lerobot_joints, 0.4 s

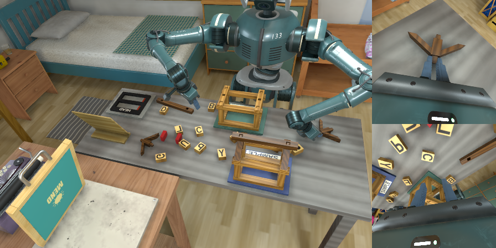R joints 102 54 -100 102 -65 93 -102, 408 -231 185, -27 16 -95, -52 -86 0, 39. L joints 87 45 -123 113 -90 101 -161, 278 313 18, -46 54 -71, 77 64 -1, 12. Torso joints 431. Base. Camera 1253 183 1001, -62 -35 -70, -38 92 -12
{"right_j1.pos": 102.3, "right_j2.pos": 54.3, "right_j3.pos": -99.5, "right_j4.pos": 101.7, "right_j5.pos": -65.2, "right_j6.pos": 92.8, "right_j7.pos": -101.9, "right_grip.pos": 35, "left_j1.pos": 87.5, "left_j2.pos": 45.1, "left_j3.pos": -123.3, "left_j4.pos": 112.5, "left_j5.pos": -90.5, "left_j6.pos": 101.0, "left_j7.pos": -161.0, "left_grip.pos": 11, "t1.pos": 431.2, "forward.pos": 0.0, "left.pos": 0.0, "turn_left.pos": 0.0}

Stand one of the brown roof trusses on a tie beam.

{"right_j1.pos": 102.3, "right_j2.pos": 54.3, "right_j3.pos": -99.5, "right_j4.pos": 101.8, "right_j5.pos": -65.2, "right_j6.pos": 92.7, "right_j7.pos": -101.9, "right_grip.pos": 35, "left_j1.pos": 89.0, "left_j2.pos": 46.2, "left_j3.pos": -122.4, "left_j4.pos": 114.3, "left_j5.pos": -89.4, "left_j6.pos": 102.0, "left_j7.pos": -160.2, "left_grip.pos": 0, "t1.pos": 431.2, "forward.pos": -0.1, "left.pos": 0.0, "turn_left.pos": 0.0}
